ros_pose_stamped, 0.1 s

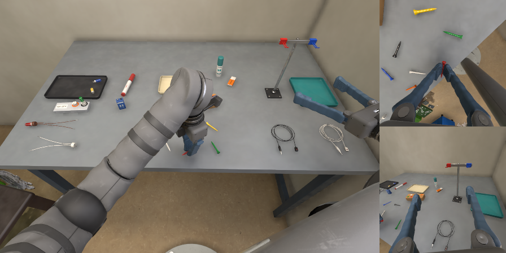R 333 -525 219, 98 -3 -21, -2 -100 6, 124. L 399 -171 48, 0 0 -100, -99 -11 0, 3. Camera 107 -38 588, 55 -25 -80, -41 -91 0
right_pose: {position: {x: 0.3328, y: -0.5251, z: 0.2191}, orientation: {x: 0.779, y: 0.010, z: 0.627, w: 0.028}}
right_gripper: {position: 0.1240}
left_pose: {position: {x: 0.3995, y: -0.1713, z: 0.0483}, orientation: {x: 0.745, y: -0.667, z: 0.000, w: 0.002}}
left_gripper: {position: 0.0031}

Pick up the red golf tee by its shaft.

left_pose: {position: {x: 0.3939, y: -0.1690, z: 0.0473}, orientation: {x: 0.845, y: -0.535, z: -0.001, w: -0.002}}
left_gripper: {position: 0.0002}
